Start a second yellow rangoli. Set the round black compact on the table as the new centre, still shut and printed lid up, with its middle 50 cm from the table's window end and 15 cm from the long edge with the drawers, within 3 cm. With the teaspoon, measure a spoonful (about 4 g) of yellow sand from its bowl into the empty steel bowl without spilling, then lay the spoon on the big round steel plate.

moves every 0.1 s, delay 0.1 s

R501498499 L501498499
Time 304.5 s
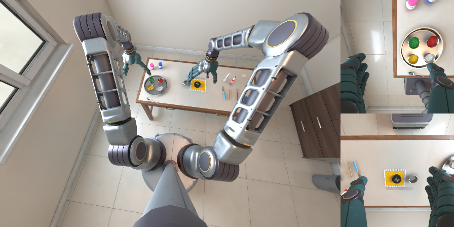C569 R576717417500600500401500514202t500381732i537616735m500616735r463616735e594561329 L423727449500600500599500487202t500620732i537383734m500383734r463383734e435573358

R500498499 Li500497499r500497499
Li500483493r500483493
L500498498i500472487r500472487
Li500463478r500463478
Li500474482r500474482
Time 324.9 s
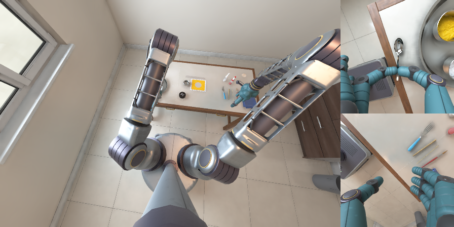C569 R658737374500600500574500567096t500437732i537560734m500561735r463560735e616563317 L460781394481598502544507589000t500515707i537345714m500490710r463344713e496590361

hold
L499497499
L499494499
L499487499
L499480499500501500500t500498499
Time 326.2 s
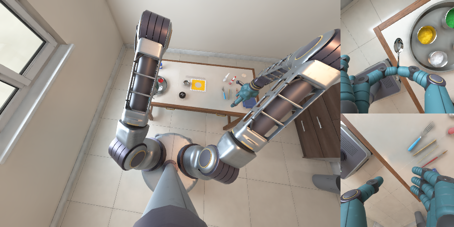C569 R658737374500600500574500567096t500437732i537560734m500561735r463560735e616563317 L454758398484599502561509579000t500515707i537346714m500491710r463345714e488570354

L490494506491518496500
L491494505492518496500e470503509
L491493505492517496500
L492494505492517495500
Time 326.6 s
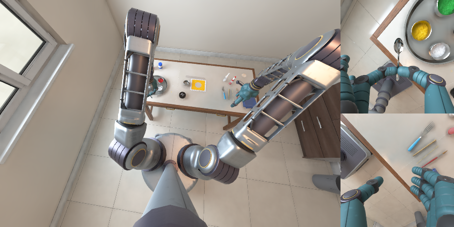C569 R658737373500600500574500567096t500437732i537560734m500561735r463560735e616563317 L451756400488599494580514559000t500515707i537346714m500491710r463345714e477570356

L492494506492517495500
L492494506492517495500
L492494506492518496500
L491494505492518496500
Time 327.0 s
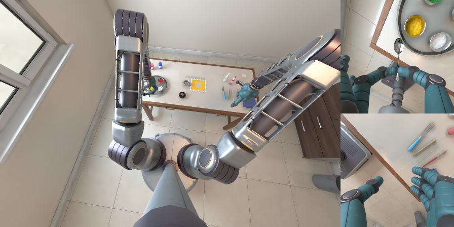C569 R658738373500600500574500567096t500437732i537560734m500561735r463560735e616563317 L448754402491598485593514535000t500515707i537346714m500491710r463345714e467571359

L492494505492517496500
L492494505492517496500
L492494505492517496500
L492494505492518496500
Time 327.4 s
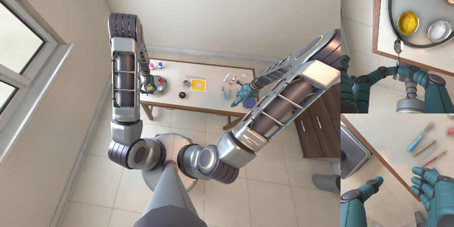C569 R658737373500600500574500567096t500437732i537560734m500561735r463560735e616563317 L445752404491597476599512509000t500515707i537346714m500491710r463345714e461575361

L492494506492518495500
L493495506492517496500
L494497507491515497500
L497499510489513498500
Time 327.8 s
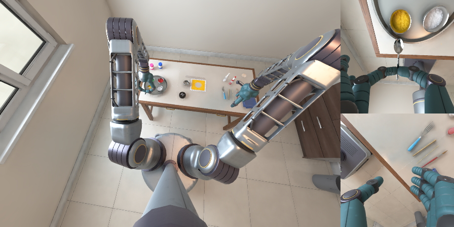C569 R658737373500600500574500567096t500437732i537560734m500561735r463560735e616563317 L442750407489594468598506482000t500515707i537346714m500491710r463345714e457580364

L500503517487508501500
L505508522485503504500
L507510521486501505500
L506509516488500504500
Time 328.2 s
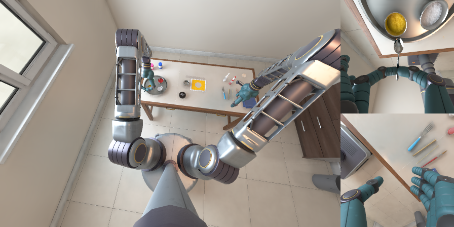C569 R658737374500600500574500567096t500437732i537560734m500561735r463560735e616563317 L442750413484587453595501470000t500515707i537346714m500491710r463345714e459597371

L503505508493500503500
L501502502
R499497498
hold
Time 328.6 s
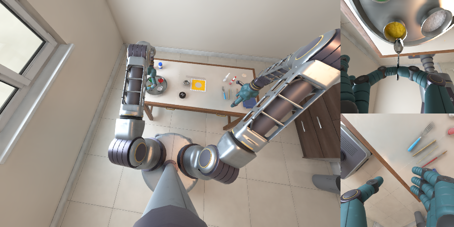C569 R658737373500600500574500567096t500437732i537560734m500561735r463560735e616562316 L444753416480580443595502469000t500515707i537346714m500491710r463345714e462615375

hold
hold
L499501500
R499498499 L499503500
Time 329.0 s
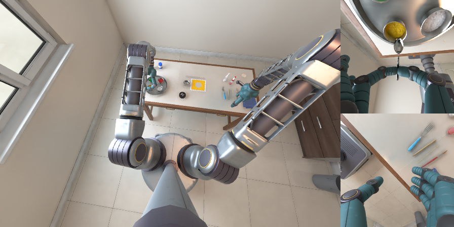C569 R658737373500600500574500567096t500437732i537560734m500561735r463560735e616563317 L443753416480580444595502469000t500515707i537346714m500491710r463345714e462615376

L498508500
L498513500
L497517500
L497517500501501499500
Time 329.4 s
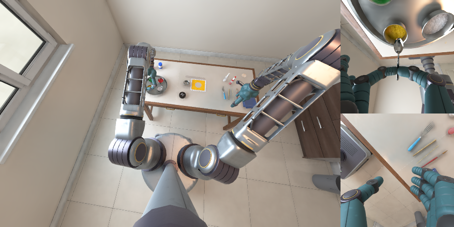C569 R658737373500600500574500567096t500437732i537560734m500561735r463560735e616563317 L443756417480580444595502469000t500515707i537346714m500491710r463345714e462618376

L497516501
L498514501503500499500
L498511501506500498500
L499508500509500497500
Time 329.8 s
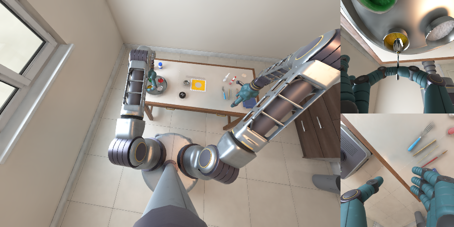C569 R658737373500600500574500567096t500437732i537560734m500561735r463560735e616563317 L442763418481581444595501469000t500515707i537346714m500491710r463345714e461624377

L499505500510500497500
L500505500511500497500
L500505501511500497500
L500505501511500496500
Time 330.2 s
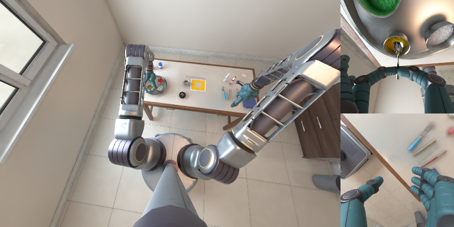C569 R658737373500600500574500567096t500437732i537560734m500561735r463560735e616563317 L442767419484588455595501469000t500515707i537346714m500491710r463345714e459614376

L499505500512500496500
L498504498514500495500
L498502496517499494500
L496501494519499494500
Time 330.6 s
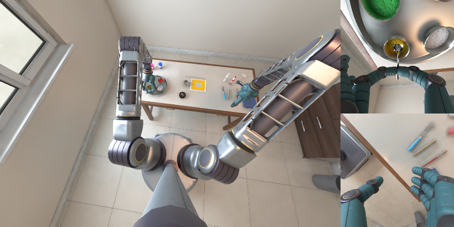C569 R658738373500600500574500567096t500437732i537560734m500561735r463560735e616563317 L443770419489595471595501468000t500515707i537346714m500491710r463345714e456601372

L496502493519499494500
R499498500 L496503494519500494500
L496503495519500493500
L496502496519500493500
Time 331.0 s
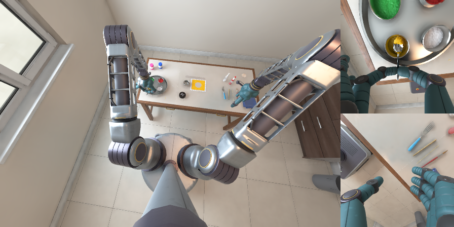C569 R658737373500600500574500567096t500437732i537560734m500561735r463560735e616563317 L442772419497600497595502469000t500515707i537346714m500491710r463345714e448586367

L495500496519499493500
L496499497519499493500
L497498497519500492500
R499498499 L498497499519500492500e446511490
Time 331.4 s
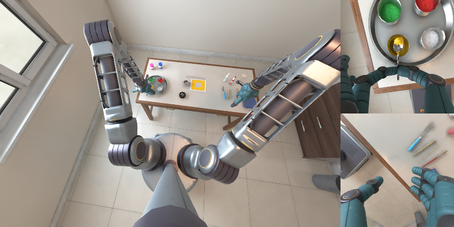C569 R658737374500600500574500567096t500437732i537560734m500561735r463560735e616563317 L441773418505597523595503470000t500515707i537346714m500491710r463345714e434581363

L498496500514500494500
L499494500
L498493501495500500500
R500499499 L497492499486500503500
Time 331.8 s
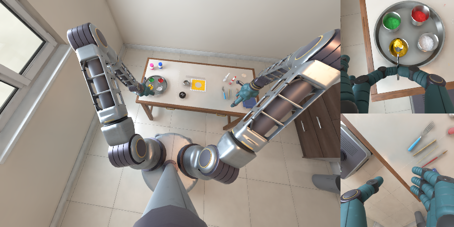C569 R659737374500600500574500567096t500437732i537560734m500561735r463560735e616563317 L442771419511590542595502470000t500515707i537346714m500491710r463345714e420583360

L498490500481500505500
L498489500480499507500
L498490500480500507500
L499491501480500508500
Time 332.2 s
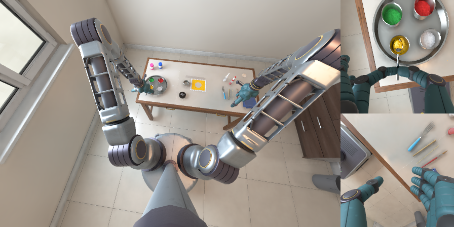C569 R658737374500600500574500567096t500437732i537560734m500561735r463560735e616563317 L440768418506597521595500470000t500515707i537346714m500491710r463345714e430578360

R499498499 L499491501480500508500
L500491503480501508500
L499492503480501508500
L499493504480501508500
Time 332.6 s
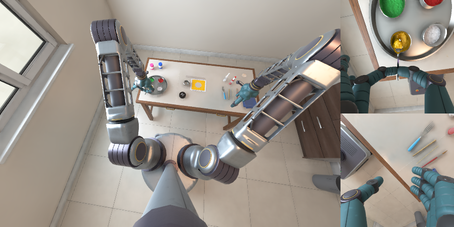C569 R658737373500600500575500567096t500437732i537560734m500561735r463560735e616563317 L439765417498600494595500470000t500515707i537346714m500491710r463345714e444582365

L500495505481500507500
L500497505481500507500
L500504504483501506500
L502510504486501505500
